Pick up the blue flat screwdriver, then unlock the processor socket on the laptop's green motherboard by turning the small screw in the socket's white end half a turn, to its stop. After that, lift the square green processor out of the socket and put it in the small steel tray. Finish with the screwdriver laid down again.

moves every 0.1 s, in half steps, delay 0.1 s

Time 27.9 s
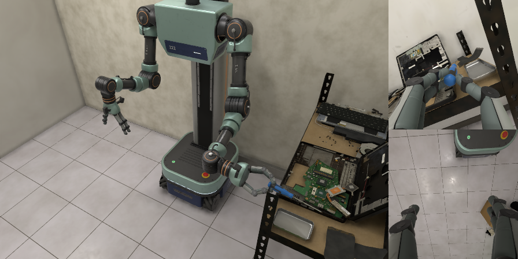C538 R394713537500600500586500449126t500425646i512574647m488574647e432683601 L559691417585500447454550427009t500511644i512485646m488484646e542677520

R500452500e497456498 L500452503e500456500
R499456502e498458499 L500456500e498458499
R500456503e498458499 L500454500t500478488m500522490e498456499
R500454503e500458500 L500454503e500456500
R502454501e500454497 L500454503e500456500
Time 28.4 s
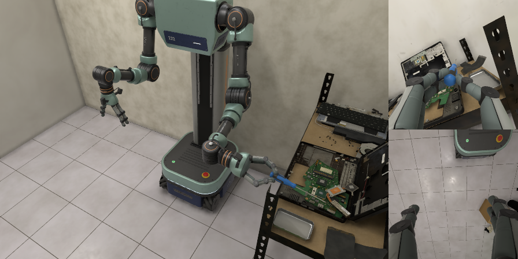C538 R394701537500600500586500449126t500425646i512574647m488574647e432672601 L559679417585500447454550427009t500511644i512485646m488484646e542666520

R502454501e500456497 L500454503e498456499
R502456501e498456499 L499454502e498456499
R499460502e500456500 L499458502e498456499
R499472502e500460503 L500470503e497458498
R500486503e500476503 L502484501e497474498
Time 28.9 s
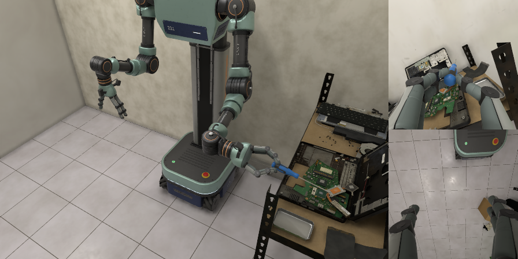C538 R394690537500600500586500449126t500425646i512574647m488574647e432660601 L559668417585500447454550427009t500511644i512485646m488484646e542654520

hold
hold
hold
hold
L503492502508502499500
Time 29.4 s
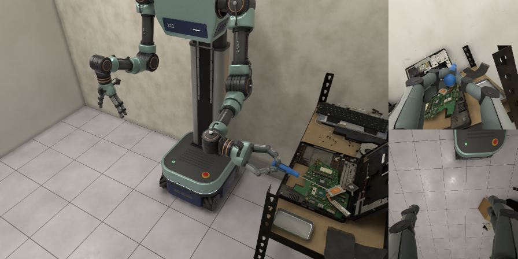C538 R394689537500600500586500449126t500425646i512574647m488574647e432657602 L559667417585500447454550427009t500511644i512485646m488484646e542651520

L508488503522502497500
L514484505540502493500
L519480505557504488500
L525474504568508487500
L526472505574512486500t500479489i500521490
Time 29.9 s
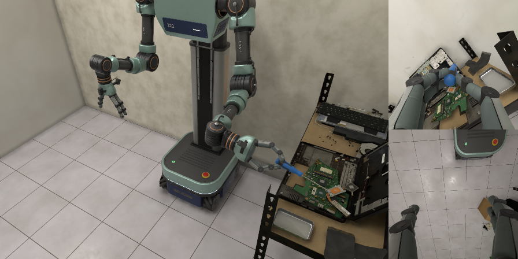C538 R394689537500600500586500449126t500425646i512574647m488574647e432657602 L562664417583513446456574449009t500511644i512485646m488484646e546651521

L529474505578516484500
L529474505579522485500
L529472505582528485500
L530472503584532486500
L532474504587538486500
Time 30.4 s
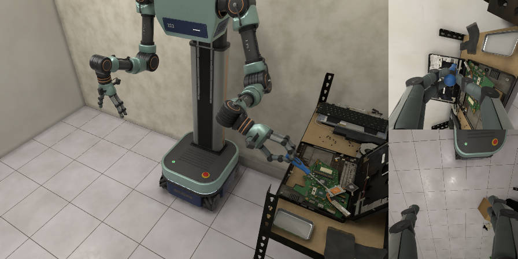C538 R394689537500600500586500449126t500425646i512574647m488574647e432657602 L570659418577540450465592519009t500511644i512485646m488484646e561647518

L532474504585544488500
L532478504580550491500
L533478503577554491500
L534482506576558493500
L534484506572562495500
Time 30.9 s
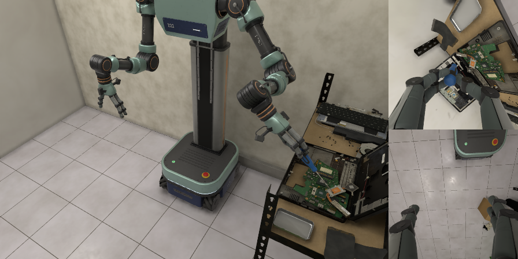C538 R394689537500600500586500449126t500425646i512574647m488574647e432657602 L578654419562567459498553584009t500511644i512485646m488484646e580634510

R499498502 L534486506570568498500
L532488504564570502500
L532490504560572504500
L532492504556576506500
L532494504551578509500m500523489
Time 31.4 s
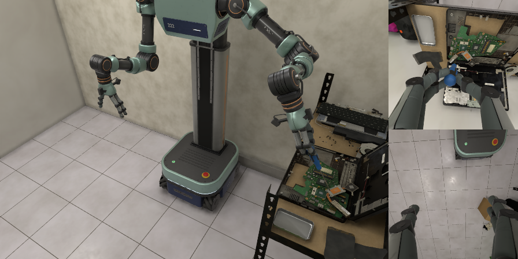C538 R394689537500600500586500449126t500425646i512574647m488574647e432657602 L587652420541587473554500584009t500511644i512485646m488484646e596615507

L531496506547578511500
L529498505540578513500
L528500504535576514500
L528500504529572515500
L526500505525572517500
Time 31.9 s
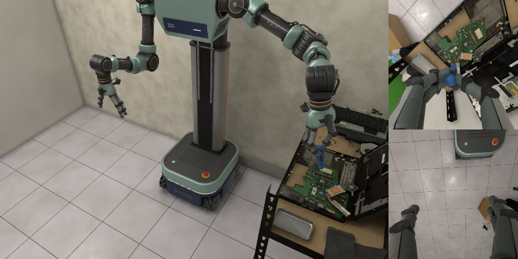C538 R394689537500600500586500449126t500425646i512574647m488574647e432657602 L594652420517598488596486526009t500511644i512485646m488485646e600604505

L526502505521572519500
L525502504518568519500
L522502504514564518500
L519502505511558516500
L516502505507544513500
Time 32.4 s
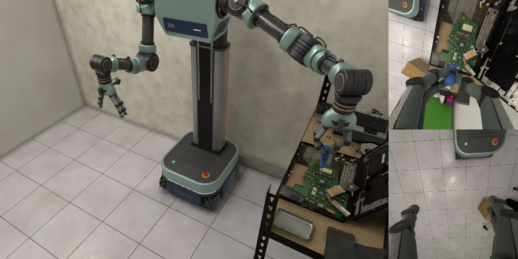C538 R394689537500600500586500449126t500425646i512574647m488574647e432657602 L601653421496600501594504465009t500511644i512485646m488485646e595604500

L509498505504528508500t500480490
L504498505502514504500
hold
hold
hold
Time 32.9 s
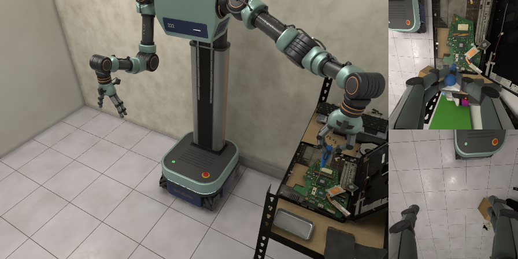C538 R394689537500600500586500449126t500425646i512574647m488574647e432657602 L602654421491599505586511449009t500511644i512486646m488485646e591603496

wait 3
L499502504
L499510504498500499500
L499514504
L498514503498500499500
L498512503
